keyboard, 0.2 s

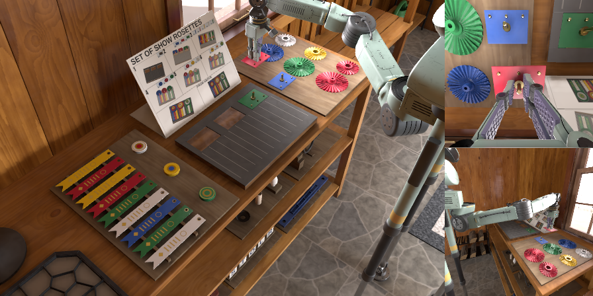R 130 1030 1493, 0 100 1, -65 1 -76, 16. Base. Camera 1132, 0 72 69, 100 0 0

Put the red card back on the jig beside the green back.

> d8 r1 s48 x5
